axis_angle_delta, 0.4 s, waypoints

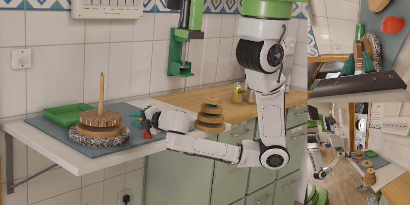R 743 234 110, 89 41 -21, -7 -33 -94, 28. Base. Camera -682 730 586, 90 -36 -26, -35 -93 7

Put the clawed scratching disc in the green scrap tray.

position: -2.1 4.5 -1.3; rotation: 1.00 -0.06 0.04 16.7
base: 0.0 0.0 0.0
